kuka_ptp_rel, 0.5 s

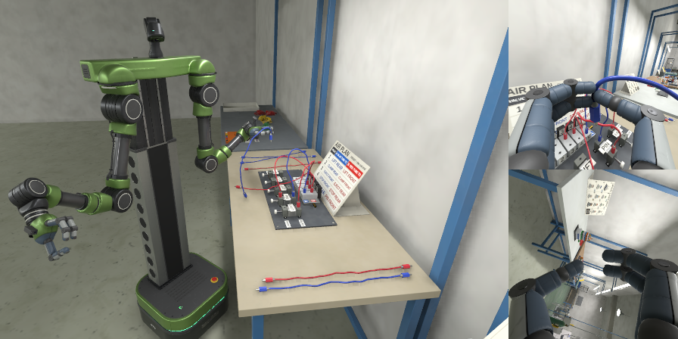R joints 75 13 114 40 -101 -80, 403 -611 282, 97 18 -16, 8 42 91, 24, tips 0 -21 130, 12 20 130, -12 20 131. L joints 79 -8 128 113 -112 28, 355 441 362, 98 -1 19, -1 -100 -2, 0, tips 0 9 129, 12 -6 130, -12 -7 131. Torso joints 661. Base. Camera 1221 -803 804, -57 72 -40, 78 62 0

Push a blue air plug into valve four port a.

R: GRIP(24.2)
L: PTP_REL {A1 -1.16, A2 1.07, A3 -15.91, A4 -13.21, A5 1.84, A6 -16.38}
L: GRIP(0.3)
